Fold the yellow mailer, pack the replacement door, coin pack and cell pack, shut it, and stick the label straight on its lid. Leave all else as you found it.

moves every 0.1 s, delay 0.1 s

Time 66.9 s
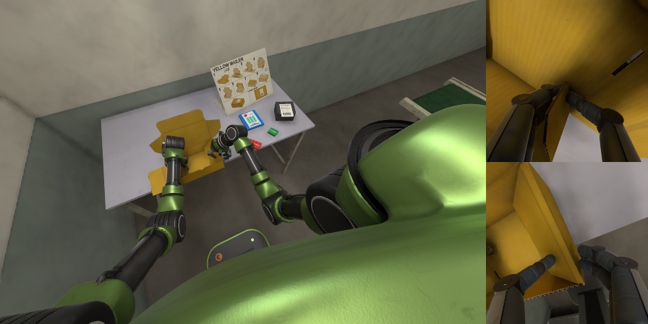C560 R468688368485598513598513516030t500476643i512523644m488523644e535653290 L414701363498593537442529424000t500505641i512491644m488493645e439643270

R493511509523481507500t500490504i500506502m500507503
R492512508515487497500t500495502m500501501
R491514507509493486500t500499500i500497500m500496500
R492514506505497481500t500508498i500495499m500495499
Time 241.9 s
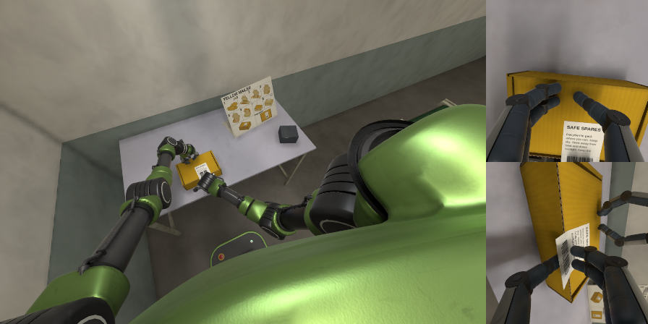C560 R444722353462561569471421554007t500489642i512513644m488513644e531654278 L419719380489599511588504548018t500518645i512483646m488483647e428624291

R501498499t500496503i500503502m500503502
R501497498t500504499i500497499m500497499
R501496498t500504500i500496500m500496500
R500494499
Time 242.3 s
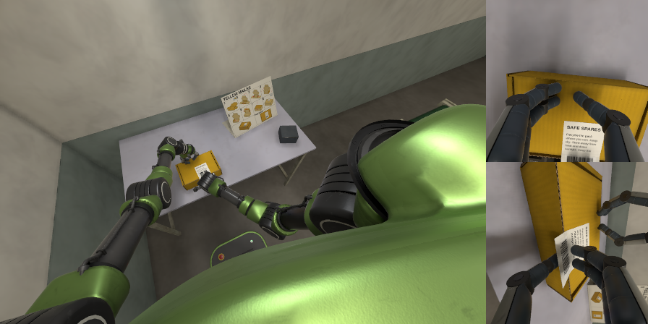C560 R445721352462562569471422555007t500488644i512513646m488513646e532654278 L419719380489599511588504548018t500518645i512483646m488483647e428624291

R500493500t500503501i500497501m500497501
Rt500503501i500496501m500496501 Lm500499500
Rt500504500i500496500m500496500
Rt500505500i500495500m500495500
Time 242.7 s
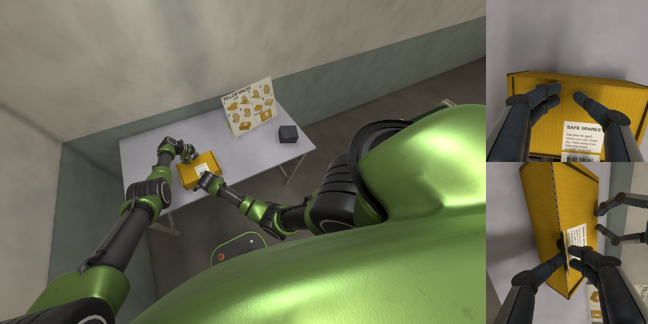C560 R445719352462562569471422555000t500491646i512509647m488509647e532655278 L419719380489599511588504548018t500518645i512483646m488483647e428624291

Rt500502499i500498499m500498499
Rt500506497i500495498m500495498
Rt500511494i500491496m500491496
Rt500513494i500490496m500490496
